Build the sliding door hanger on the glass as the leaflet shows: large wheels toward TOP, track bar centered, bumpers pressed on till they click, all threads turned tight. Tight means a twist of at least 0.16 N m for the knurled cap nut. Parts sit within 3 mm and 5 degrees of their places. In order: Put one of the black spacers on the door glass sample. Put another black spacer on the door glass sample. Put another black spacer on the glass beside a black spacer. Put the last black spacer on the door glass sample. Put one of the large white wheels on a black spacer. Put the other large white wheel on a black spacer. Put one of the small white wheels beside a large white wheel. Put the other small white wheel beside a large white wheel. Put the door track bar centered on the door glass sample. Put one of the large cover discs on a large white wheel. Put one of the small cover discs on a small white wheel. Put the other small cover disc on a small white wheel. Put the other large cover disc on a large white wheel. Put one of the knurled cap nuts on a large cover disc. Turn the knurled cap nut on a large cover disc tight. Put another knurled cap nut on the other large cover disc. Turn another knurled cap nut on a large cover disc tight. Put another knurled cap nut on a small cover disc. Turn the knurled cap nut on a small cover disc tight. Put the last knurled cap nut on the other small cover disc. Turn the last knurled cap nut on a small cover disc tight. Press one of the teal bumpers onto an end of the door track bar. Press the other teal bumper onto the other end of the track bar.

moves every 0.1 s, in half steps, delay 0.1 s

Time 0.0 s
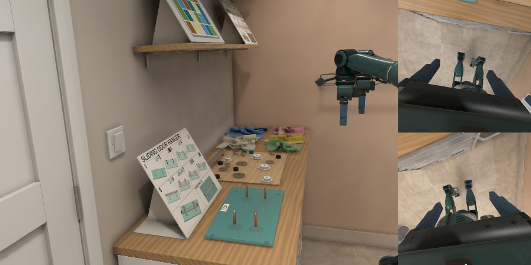C514 R667573604500600500541500591110e727539644 L625571545500600499541501591110e653536478

hold
R500496500 L500496500
R500484500e500484500 L500484500e500484500
R500470500e500468500 L500470500e500468500
R500456500e500456500 L500456500e500458500
R500446500e499454498 L500446500e501456504
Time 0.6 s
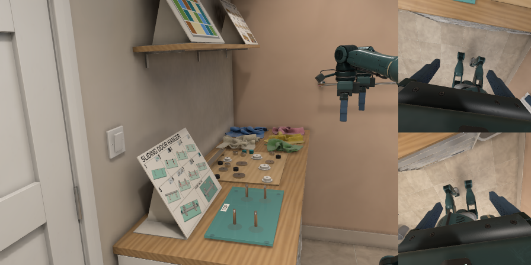C514 R667568604500600500541500591110e727534644 L625565544500600499541501591110e653530478

R499446498e499454496 L500446500e501454504
R500454500e500456500 L500454500e500456500
R500456500e500456500 L500458500e500456500
R500458500e501458502 L500458500e500456500
R500458500e500458500 L500458500e500458500
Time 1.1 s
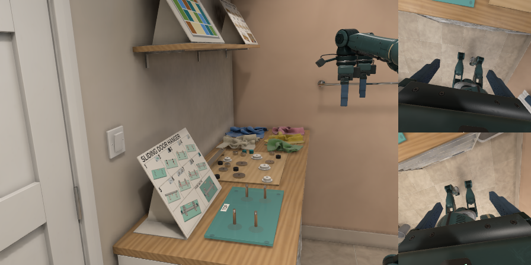C514 R667555604500600500541500591110e726522643 L625553545500600499541501591110e653518479

R500460500e501458502 L500460500e500458500
R500458500e501458502 L500460500e500458500
R500462500e501458502 L500462500e499458498
R500472500e501460504 L500470500e499460496
R500486500e501476504 L500484500e499474496
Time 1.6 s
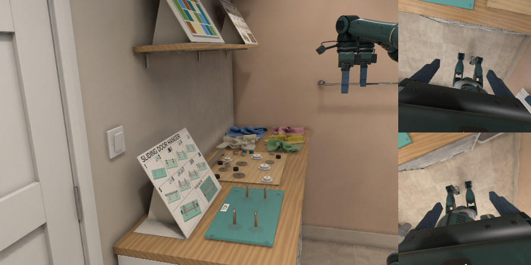C514 R667545604500600500541500591110e726513644 L625543545500600499541501591110e653509479

hold
hold
hold
hold
B501500502
B504498508
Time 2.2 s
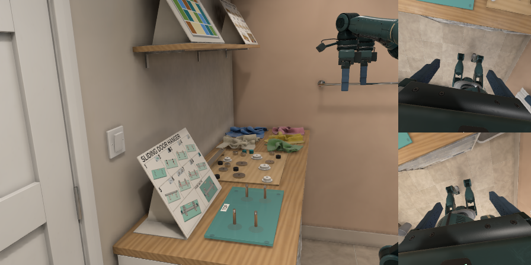C514 R667544604500600500541500591110e727510644 L625542544500600499541501591110e653506478

B508494519
B514491531
B519488542
B524486552
R498500500 B528483560
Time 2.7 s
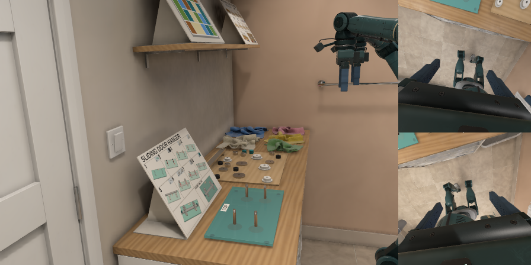C514 R657544604500600500531500595110e714510649 L621542540500600499531501595110e655506477

B532482567
B535480574
B537480578
B538479581
B538479581
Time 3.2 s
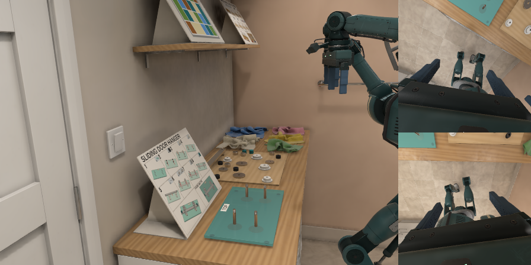C514 R629544598500600500506500600110e675510657 L611542528500600499505501600110e660506476

B537479582
B536480579
B535480575
B532482568
B528484560
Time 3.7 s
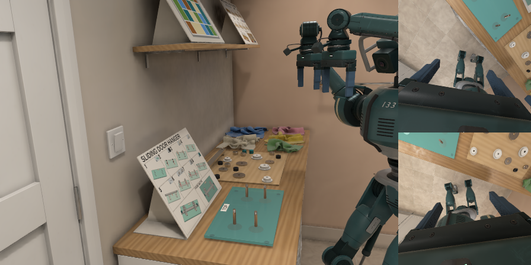C514 R602544584500600500477500597110e629510653 L605542512501600500477500597110e667506475

B524486553
B520488543
B515491533
B509494521
B504497509
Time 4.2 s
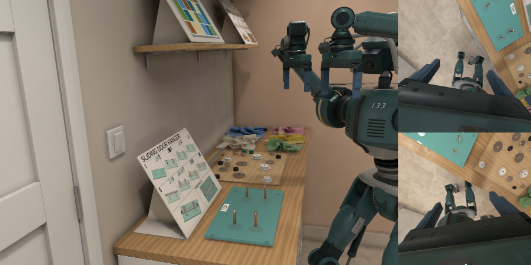C514 R589544573500600500462500592110e602510644 L603542502501600500461501592110e671506476

hold
hold
hold
hold
E493503
E471513
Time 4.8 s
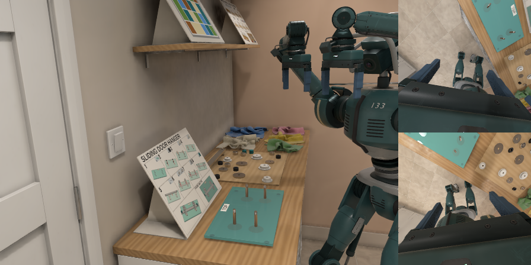C514 R589544572500600500461500592110e600510643 L604542501501600500461501592110e671506476

E439528
E406544
E385554
E380556
E394549
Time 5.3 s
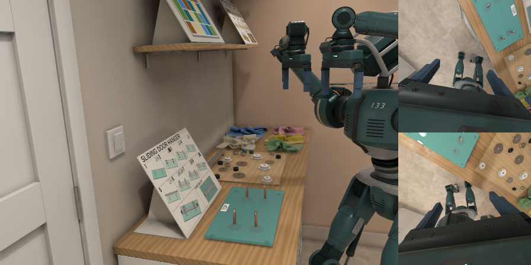C514 R589544572500600500461500592110e600510643 L603542501501600500461501592110e671506476

E425534
hold
hold
hold
hold
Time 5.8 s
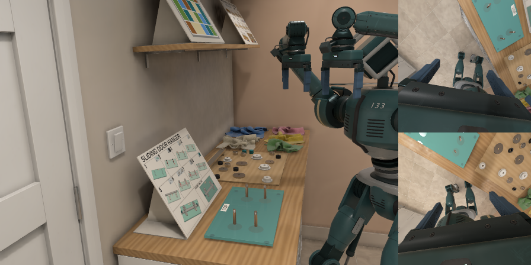C514 R589544572500600500461500592110e600510643 L603542501501600500461501592110e671506476

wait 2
R498502502500500500460
R494512509500504500460
R484526520500512500460
R470544535500522500460
R461560549500532500460
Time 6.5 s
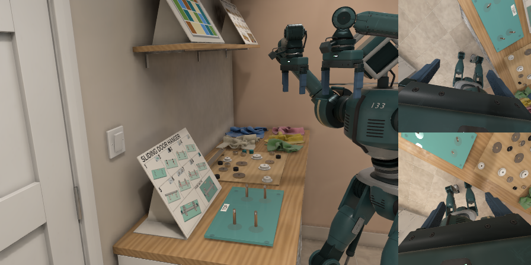C514 R586548575500600500466500594088e599512645 L604542501501600500461501592110e671506476

R457572556500540500460e495534556
R453576561500548500462e495538556
R453574561500556500500e485552556
R453574559500562500500e482560553
R451576559500568500500e484566550
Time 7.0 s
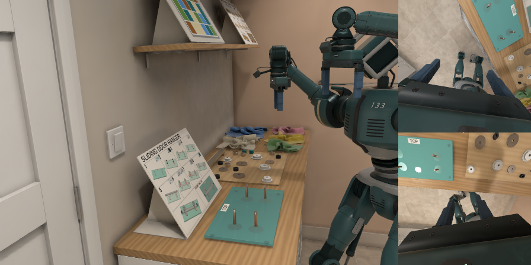C514 R575567590500600500508500600043e596522660 L604542501501600500461501592110e671506476

R451576559500572500500e492562549
R453576559500576500500e493566546
R453574559500578502500e497566544
R452574561502578502500
R453574559500576500500e505560536
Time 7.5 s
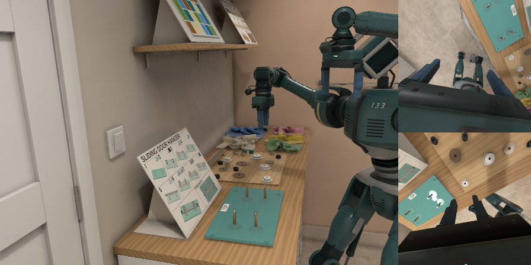C514 R563587606500600500569500573036e594539673 L603542501501600500461501592110e671506476

R453576559500576500500e507564535
R451576559500574500500e506564529
R451576559500570500500e510558527
R453574559500566502500e510548520
R453574559500560502500e512540518
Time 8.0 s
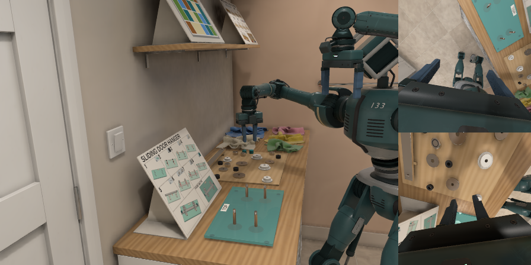C514 R550610624501600500600499508036e597558682 L603542501501600500461501592110e671506476

R453574557500552502500e506534511
R455574556500544500500e504530507
R458568552500536500500
R466552542500526502500
R477534527500516502500
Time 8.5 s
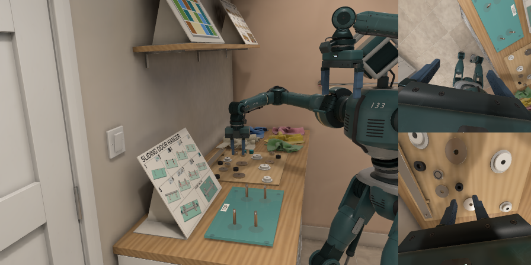C514 R540626637501600500596499473036e598564684 L603542501501600500461501592110e671506476

R488518513
hold
R500500500500500500500
hold
R500502500
R500514500
R500530500
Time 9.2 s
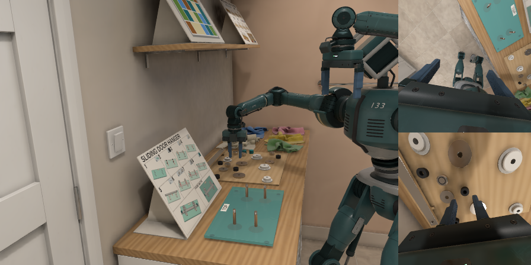C514 R538630640500600500595500468036e597565684 L603542501501600500461501592110e671506476

R500548500
R502560500
R502556500
R500542500
R500524500
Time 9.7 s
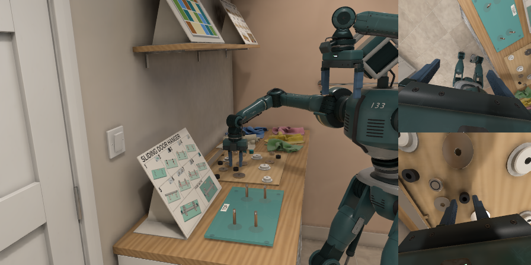C514 R538642640500600501595500468036e596566682 L603542501501600500461501592110e671506476

R500510500
R500502498
hold
R500500500
hold
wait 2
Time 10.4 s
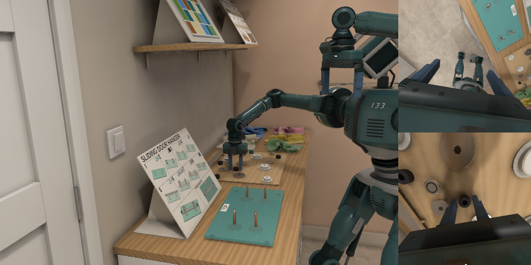C514 R538645640500600501595500468036e595567682 L603542501501600500461501592110e671506476

R500500500500500500479
hold
hold
hold
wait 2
R500492500
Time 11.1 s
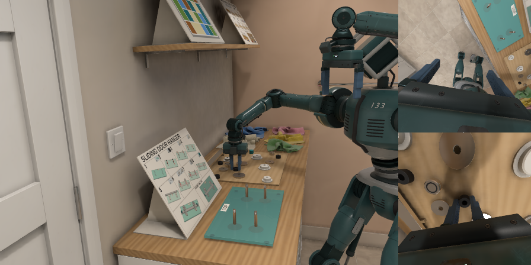C514 R538645640500600501595500468025e595567682 L603542501501600500461501592110e671506476

R500476500
R501458494
R501442485
R503442465
R505460436
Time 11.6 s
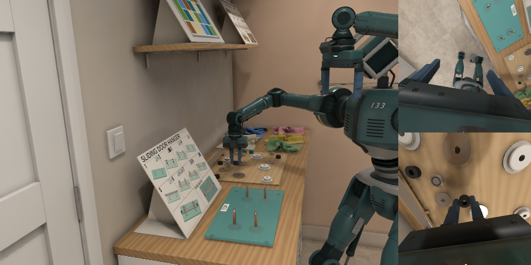C514 R538635638500600500595500468025e596566683 L603542501501600500461501592110e671506476

R506476411
R506482401
R505484399
R505484397
R507486396e456474436
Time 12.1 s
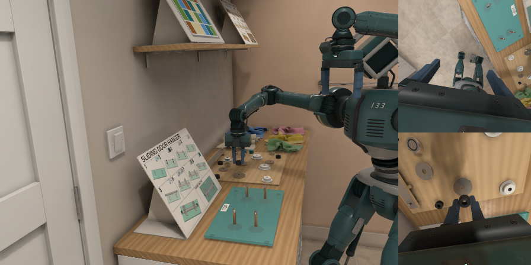C514 R539628611500600501595500468025e583560669 L603542501501600500461501592110e671506476

R505484397
R505484397
R507486396
R505484397
R505484399498500498500
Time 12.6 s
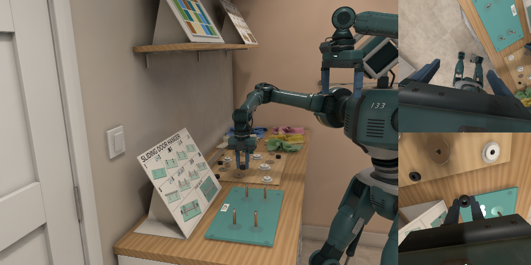C514 R539625587500600501595501468025e574556653 L603542501501600500461501592110e671506476

R506484401e478486415
R507486405e484486415
R505488417
R504490440
R501494467
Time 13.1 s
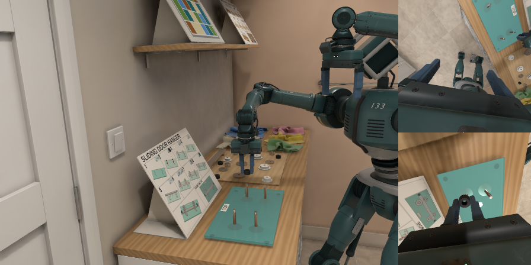C514 R540621561500600500595500468025e568553629 L603542501501600500461501592110e671506476

R501498485
hold
hold
hold
R495514497
R492526493
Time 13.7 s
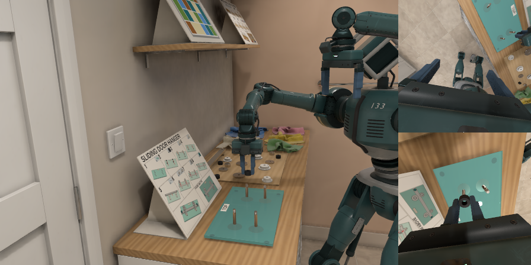C514 R540621559500600500595500468025e568553627 L603542501501600500461501592110e671506476

R492534491
R492532491
R495526495
R497518496
R500516498
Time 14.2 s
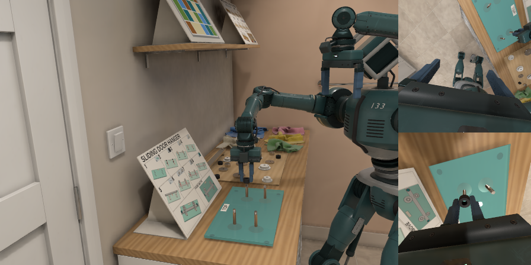C514 R538628558500600500595500468025e567557625 L603542501501600500461501592110e671506476

R500518500
R500524502
R500530500
R500534500
R500536500
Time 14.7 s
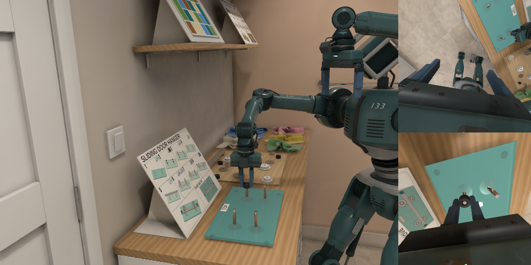C514 R538634558500600500595500468025e567559624 L604542501501600500461501592110e671506476

R500532500
R500532500
R498522500
R500512500
R500504500
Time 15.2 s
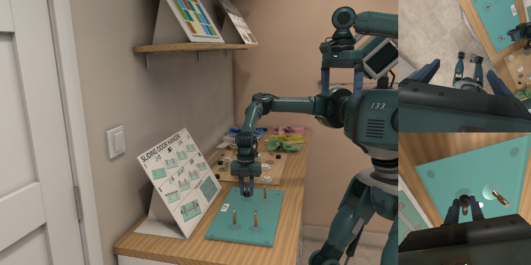C514 R538642558500600500595500468025e566564623 L603542501501600500461501592110e671506476

hold
hold
R500502500500500500511
hold
R500502500
hold
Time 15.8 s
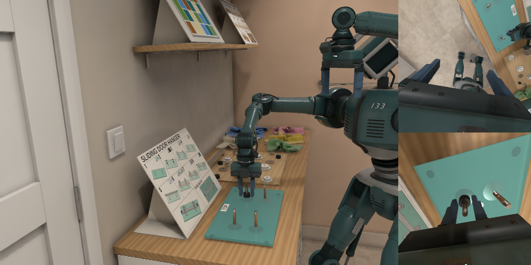C514 R538642558500600500595500468036e566564623 L603542501501600500461501592110e671506476

R500490500
R500474500
R500450500
R500424500e506458507
R498416509
